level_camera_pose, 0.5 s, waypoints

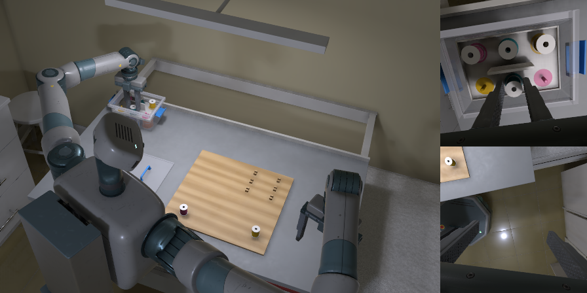R 321 1068 728, 0 100 0, 77 0 -64, 128. L -325 1344 1641, 0 100 0, 94 0 -34, 36. Base. Camera 1431, 3 69 72, 100 -4 0
R580767432500600500577500436128 L419836660500600500594500466036 B500500500

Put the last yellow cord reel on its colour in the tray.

L419828660501600500594499466036
